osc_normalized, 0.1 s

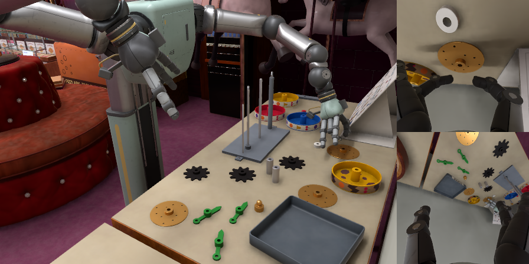R 363 -461 1165, 40 30 -87, -49 87 7, 126, tips 0 -76 145, 23 103 129, 0 74 147, -23 103 129. L 707 100 847, 45 -24 -86, 36 93 -7, 33, tips 0 26 129, 23 -102 129, 0 -24 130, -23 -102 129. Base. Camera 700 -1016 1385, -41 81 -43, 90 42 -6

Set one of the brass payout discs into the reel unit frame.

[0.000, 0.000, 0.000, 0.000, 0.000, 0.000, -1.00, 0.000, 0.000, 0.000, 0.000, 0.000, 0.000, 0.000, 0.000, 0.000, 0.000, 0.000, 0.000, 0.010, -0.021, -0.030, 0.000, 0.000, 0.000, 0.47, 0.000, 0.000, 0.000, 0.000, 0.000, 0.000, 0.000, 0.000, 0.000, 0.000, 0.000, 0.000, 0.000, 0.000, 0.000]
